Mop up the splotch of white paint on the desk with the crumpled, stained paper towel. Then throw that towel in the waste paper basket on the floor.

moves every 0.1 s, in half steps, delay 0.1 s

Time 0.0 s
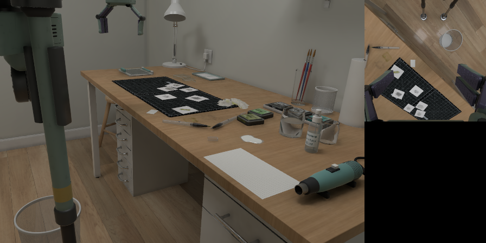C520 R450520511500600500403500526120e372503523

hold
R511504505501504498500
R531512514503512497495
R554524527503520497500
R571532537506526496493
R586536543508532493500
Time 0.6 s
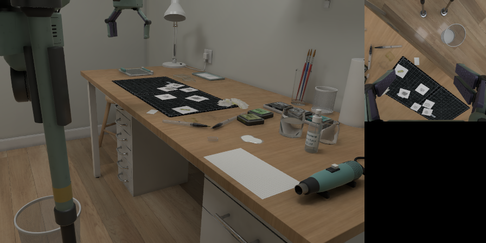C520 R462525517503600503409501540110e380505527

R594540545509534491495
R596540546508534493500
R595540547508534493495e563526522
R597540548509536491500e562526517
R595540547509536491495e561530516
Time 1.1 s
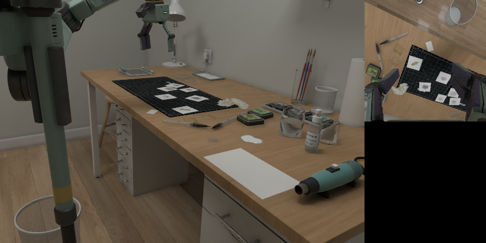C520 R487536528511599507426503567102e398513534

R594540545509534491500e562528513
R598540546509536491496
R597542548509536489500
R593542547509534489495
R592542544510534492500
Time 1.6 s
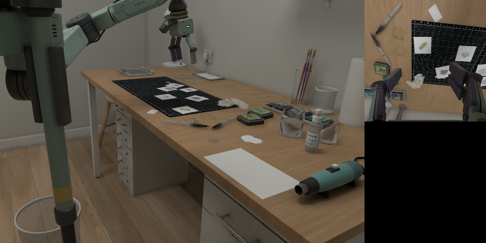C520 R511546540520598508450503587091e414521536

R592544544510534492495e558526498
R592546544509534491500e557528495
R591548546507532490496e558532493
R591550546504528491500e567534488
R589552545504524491497e568532485
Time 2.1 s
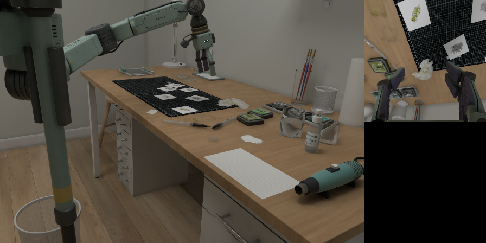C520 R532557550527596507474501597084e431529534

R588552544503522493500e570528477
R580550541503522493500
R570544534501518492500
R550534525501512494500
R528518515502508495500
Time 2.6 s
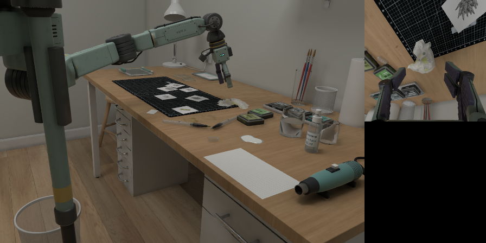C520 R551569559533594502491501600082e449535527

R514506508
hold
hold
R501504498500498500503
R503520497
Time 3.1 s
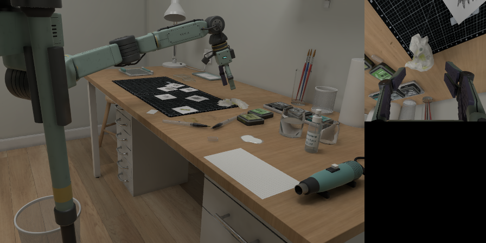C520 R553570559534594502492500600082e450535527

R507538494500500500506
R509548495
R511548496
R510542498
R510534498
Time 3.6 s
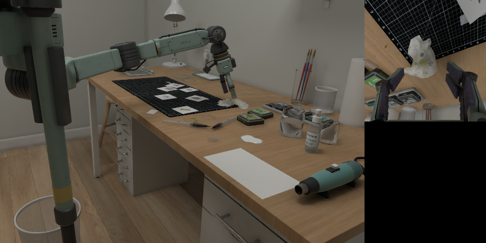C520 R555582558534594502492500600088e450541527

R509530500
R509526500
R506516501
hold
hold
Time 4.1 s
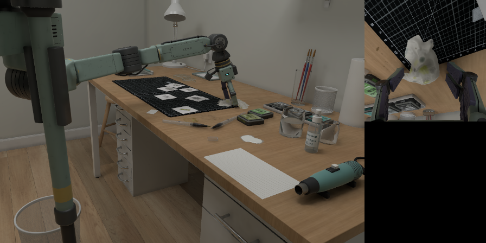C520 R557586558534594502492500600088e452544527

R500500500500500500460
R500500500500500500460
R500500500500500500460
R500500500500500500460
R501500498500500500460
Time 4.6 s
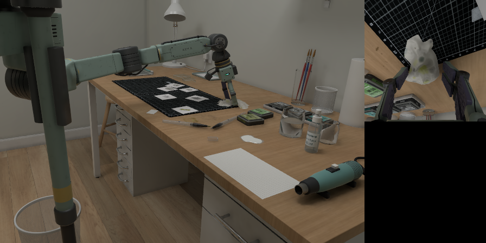C520 R557586559534594503492500600060e452544527

R501502498500500500460
R501504498500500500490
R500506500497500501490
R501506498497500501490
R500506500498500499490
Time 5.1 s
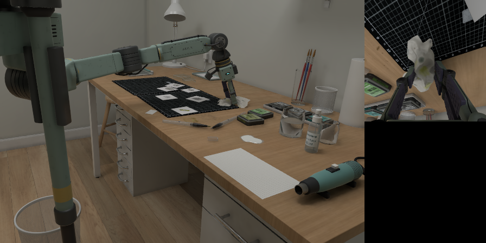C520 R557585558534594503492500600035e452544526

R500506500500500500490
R500506500500500500490e499494502
R500506500500500500490
R500506500498500499490
R498506499497500501490
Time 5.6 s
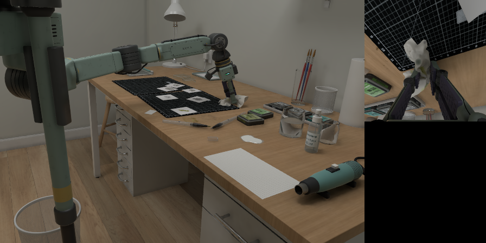C520 R557585559535594503493499600019e452543527

R499506497497500501491
R501504498500500500493
R500504500500500500495
R500504500500500500495
hold
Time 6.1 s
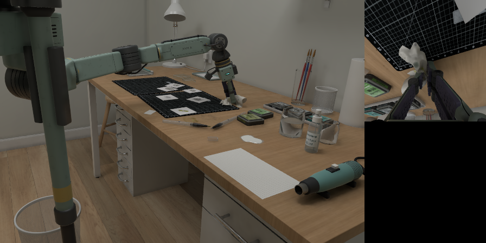C520 R557586558534594503493500600002e452543527

hold
hold
hold
hold
hold
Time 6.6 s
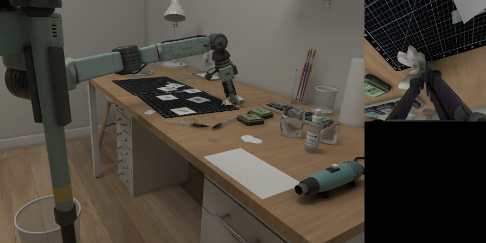C520 R557586558534594503493500600002e452543527

hold
hold
hold
hold
hold
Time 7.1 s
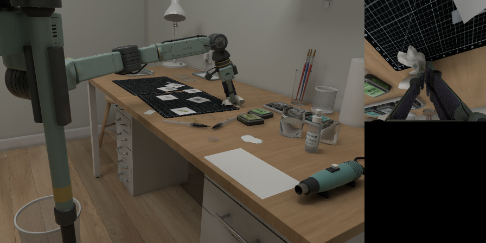C520 R557586558534594503493500600002e452543527

hold
hold
hold
hold
hold
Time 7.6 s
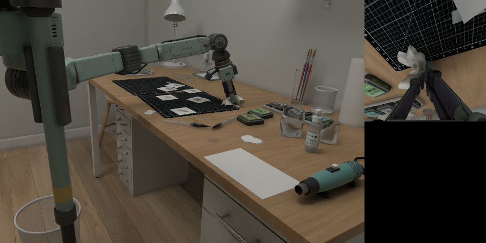C520 R557586558534594503493500600002e452543527

hold
hold
hold
hold
hold
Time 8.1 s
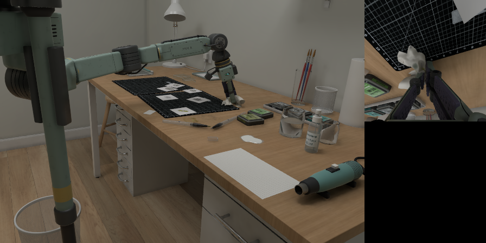C520 R557586558534594503493500600002e452543527

hold
hold
hold
hold
hold
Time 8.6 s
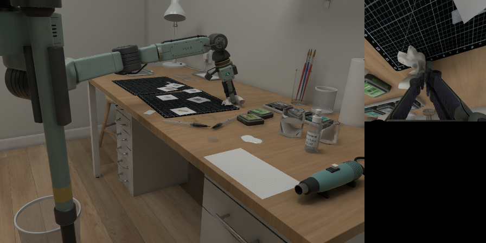C520 R557586558534594503493500600002e452543527

hold
hold
hold
hold
hold
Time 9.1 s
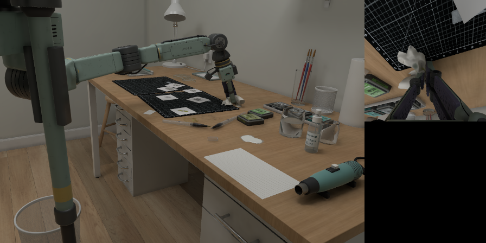C520 R557586558534594503493500600002e452543527

hold
hold
R501484487
R502464472
R502440452
